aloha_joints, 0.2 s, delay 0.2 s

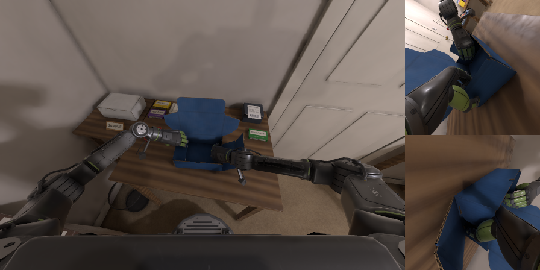R joints 49 42 -90 108 11 -41 -19, 468 -96 788, 74 -19 -64, 0 96 -29, 0, tips 15 39 124, 21 54 125, 4 50 125, -12 48 120, -27 49 109. L joints 36 39 -49 86 93 -53 -87, 495 121 816, 35 -21 -91, 15 97 -17, 28, tips 15 -28 123, 21 -72 125, 4 -69 125, -13 -66 122, -28 -68 109. Torso joints 450. Base. Head 0 52. Camera 97 0 1412, 61 0 -79, 0 -100 0
[0.629, 0.683, -0.860, 1.499, 1.618, -0.930, -1.524, 0.29, 0.015, -0.028, 0.123, 0.021, -0.072, 0.125, 0.004, -0.069, 0.125, -0.013, -0.066, 0.122, -0.028, -0.068, 0.109, 0.850, 0.727, -1.566, 1.880, 0.188, -0.724, -0.324, 0.00, 0.015, 0.039, 0.124, 0.021, 0.054, 0.125, 0.004, 0.050, 0.125, -0.012, 0.048, 0.120, -0.027, 0.049, 0.109, 0.450, 0.000, 0.000, 0.000, -0.001, 0.909]

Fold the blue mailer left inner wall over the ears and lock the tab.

[0.633, 0.669, -0.898, 1.497, 1.525, -0.898, -1.463, 0.06, 0.017, -0.044, 0.120, 0.020, -0.064, 0.124, 0.004, -0.066, 0.124, -0.013, -0.067, 0.121, -0.028, -0.069, 0.109, 0.847, 0.724, -1.568, 1.874, 0.185, -0.720, -0.325, 0.00, 0.011, 0.056, 0.117, 0.020, 0.044, 0.121, 0.004, 0.047, 0.123, -0.012, 0.048, 0.120, -0.027, 0.049, 0.109, 0.450, 0.000, 0.000, 0.000, -0.001, 0.909]
